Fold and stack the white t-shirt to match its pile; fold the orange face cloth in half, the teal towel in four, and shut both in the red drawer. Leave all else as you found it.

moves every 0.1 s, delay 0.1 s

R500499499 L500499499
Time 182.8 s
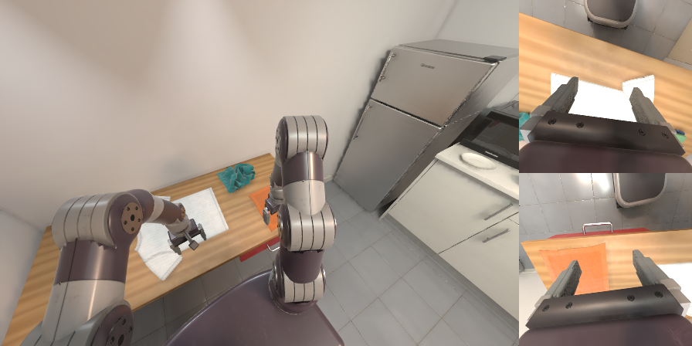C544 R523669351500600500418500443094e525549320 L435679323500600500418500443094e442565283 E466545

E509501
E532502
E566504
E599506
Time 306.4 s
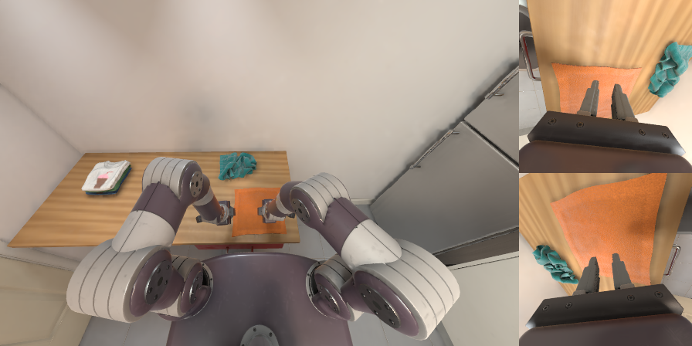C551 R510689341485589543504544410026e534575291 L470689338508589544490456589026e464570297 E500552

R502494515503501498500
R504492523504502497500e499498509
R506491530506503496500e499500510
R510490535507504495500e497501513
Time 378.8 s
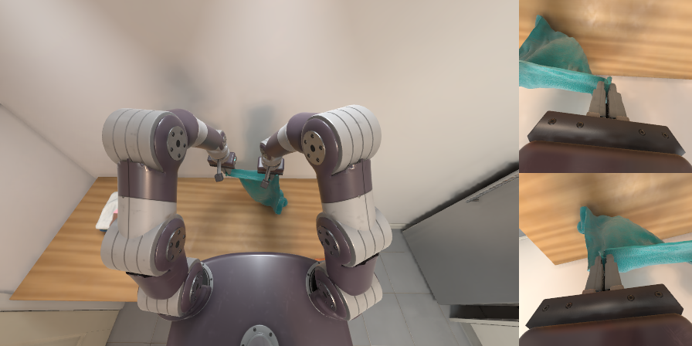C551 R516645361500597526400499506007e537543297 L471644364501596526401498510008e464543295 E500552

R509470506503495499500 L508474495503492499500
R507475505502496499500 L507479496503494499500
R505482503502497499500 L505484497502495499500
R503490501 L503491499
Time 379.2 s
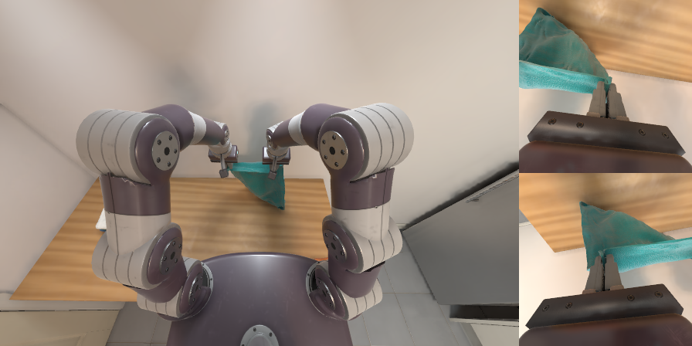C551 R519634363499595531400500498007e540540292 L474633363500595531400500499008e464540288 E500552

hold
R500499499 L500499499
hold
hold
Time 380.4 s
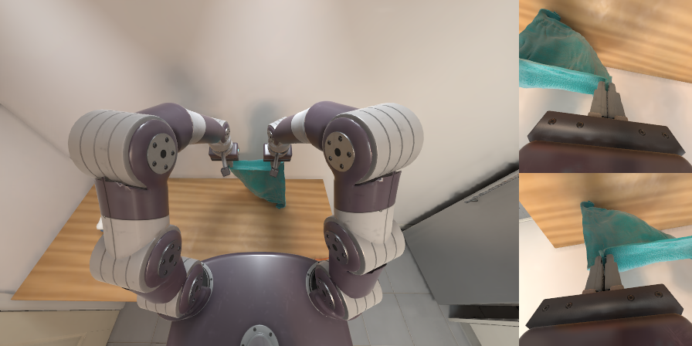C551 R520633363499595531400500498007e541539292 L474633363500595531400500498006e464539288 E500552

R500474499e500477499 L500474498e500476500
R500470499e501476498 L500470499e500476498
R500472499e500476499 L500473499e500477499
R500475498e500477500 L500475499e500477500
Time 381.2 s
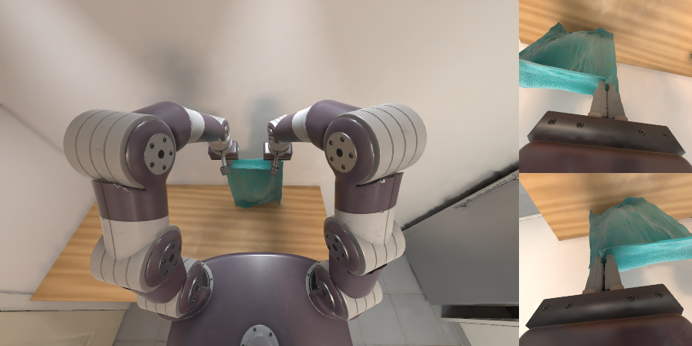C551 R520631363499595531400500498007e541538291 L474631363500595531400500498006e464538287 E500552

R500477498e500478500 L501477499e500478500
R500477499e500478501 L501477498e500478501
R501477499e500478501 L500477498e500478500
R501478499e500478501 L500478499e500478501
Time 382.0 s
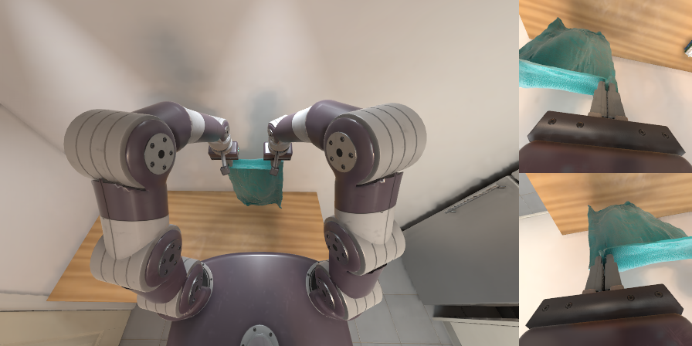C551 R520631364499595531400500498007e541538291 L474631363500595531400500498006e464538287 E500552

R500482498e499479503 L500482499e501479503
R500488499e499485503 L500488498e501485503
hold
R501498499
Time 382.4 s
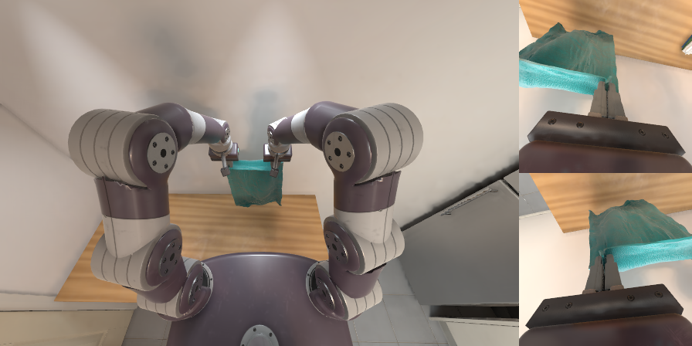C551 R519633364499595531400500498007e541540292 L474633363500595531400500498006e464540288 E500552

L501498499
hold
hold
hold
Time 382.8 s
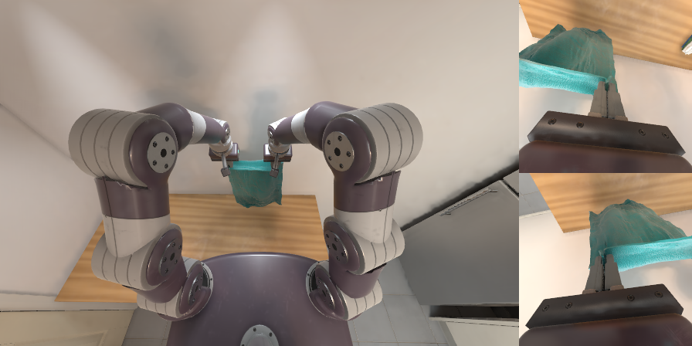C551 R520633363499595531400500498007e541540292 L474633363500595531400500498006e464540288 E500552

hold
hold
hold
hold
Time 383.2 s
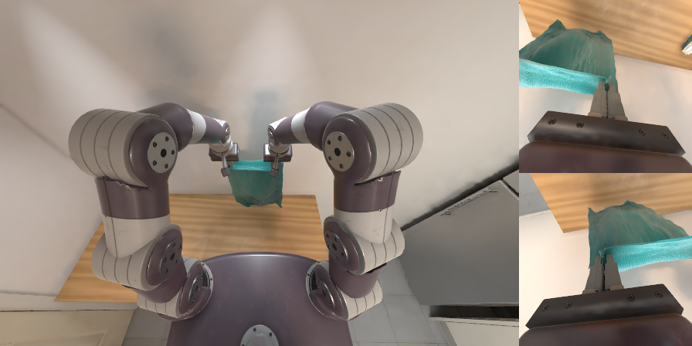C551 R520633364499595531400500498007e541540292 L474633363500595531400500498006e464540288 E500552

hold
hold
hold
hold
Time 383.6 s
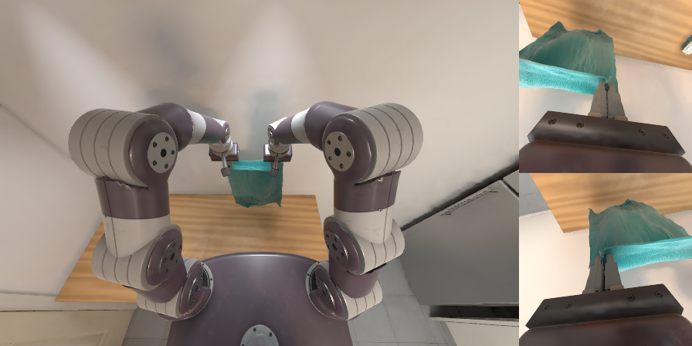C551 R520633363499595531400500498007e541540292 L474633363500595531400500498006e464540288 E500552

hold
hold
hold
hold
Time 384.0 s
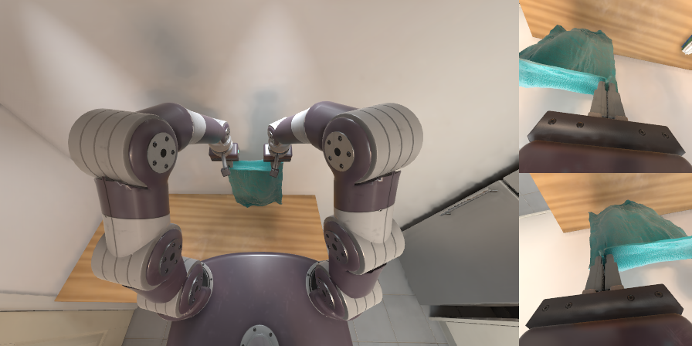C551 R520633363499595531400500498007e541540292 L474633363500595531400500498006e464540288 E500552

hold
hold
hold
hold
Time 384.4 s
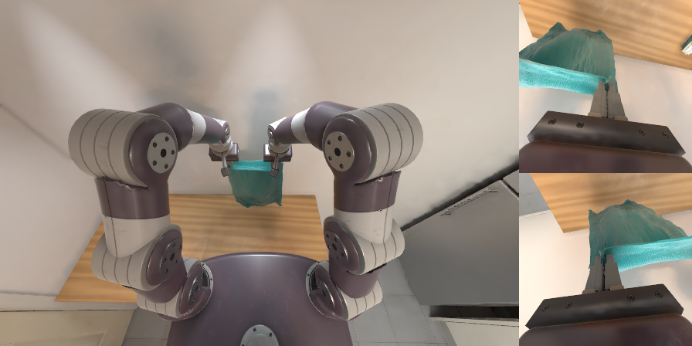C551 R520633363499595531400500498007e541540292 L474633363500595531400500498006e464540288 E500552

hold
hold
hold
hold
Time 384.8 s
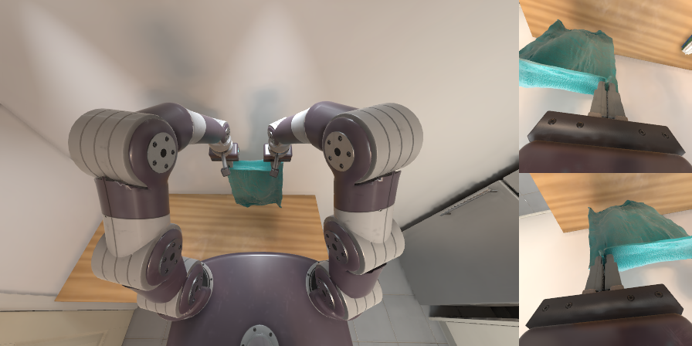C551 R520633363499595531400500498007e541540292 L474633363500595531400500498006e464540288 E500552

hold
hold
hold
hold
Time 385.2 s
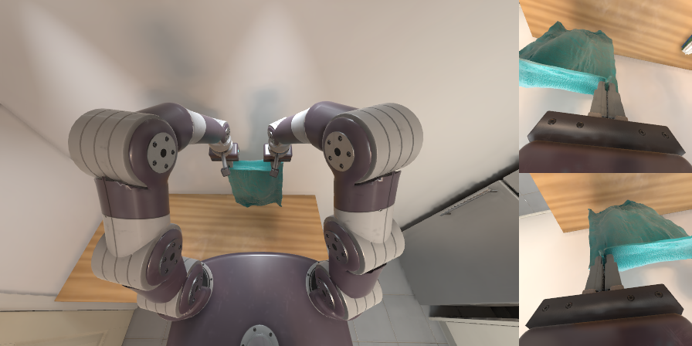C551 R520633363499595531400500498007e541540292 L474633363500595531400500498006e464540288 E500552

hold
hold
hold
hold
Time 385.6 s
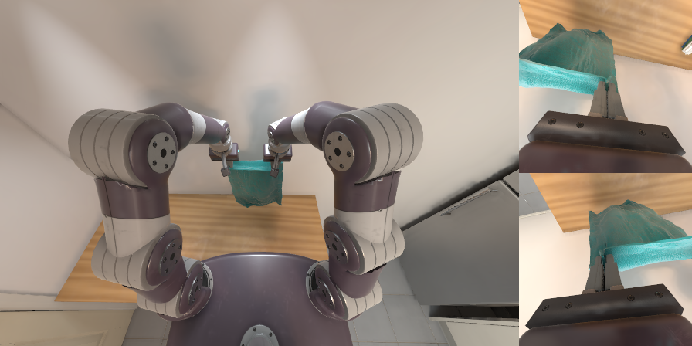C551 R520633363499595531400500498007e541540292 L474633363500595531400500498006e464540288 E500552

hold
hold
hold
hold
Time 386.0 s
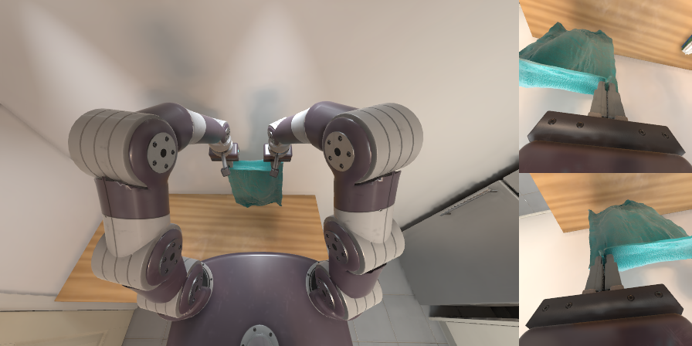C551 R520633363499595531400500498007e541540292 L474633363500595531400500498006e464540288 E500552

hold
hold
hold
hold
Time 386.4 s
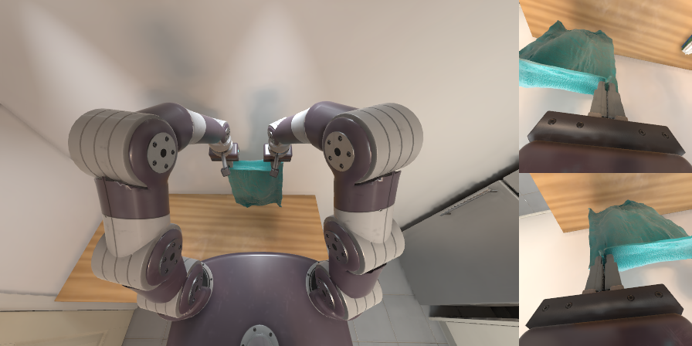C551 R520633363499595531400500498007e541540292 L474633363500595531400500498006e464540288 E500552

hold
hold
hold
hold
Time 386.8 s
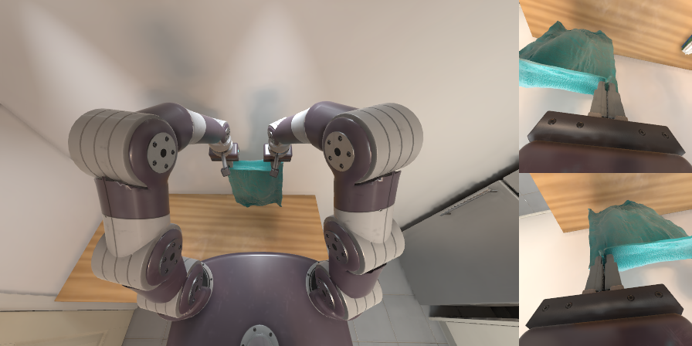C551 R520633363499595531400500498007e541540292 L474633363500595531400500498006e464540288 E500552

hold
hold
B499501500
B496506500
B491516499
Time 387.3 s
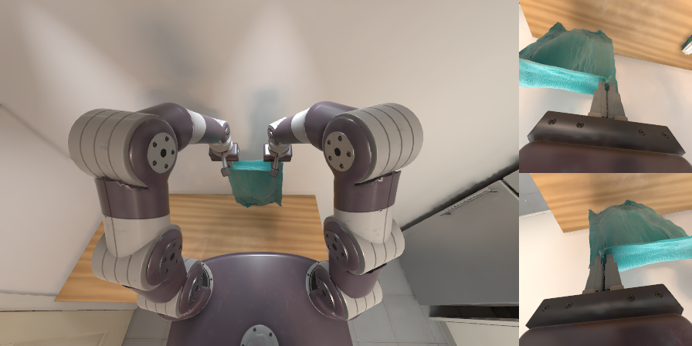C551 R519633363499595531400500498007e540540291 L474633363499595531400500498006e463540287 E500552

B484527498
B478537497
B473545497
B470552497
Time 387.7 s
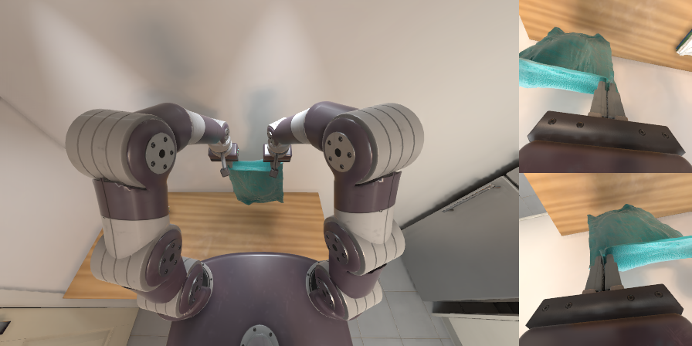C552 R518633362499595531400500498007e536539288 L473633362499595531400500498006e459539284 E500552

B468556497
B467557496
L501500501 B467555496
B469553497
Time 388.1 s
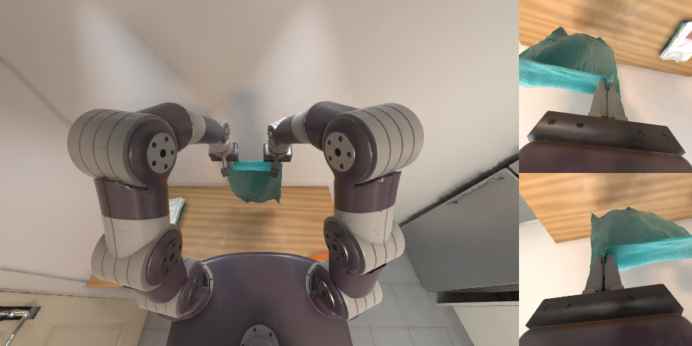C551 R520633364499595531400500498007e542540292 L474633363500595531400500498006e465540288 E500552

B472548497
B476541497
B481532498
B487522499
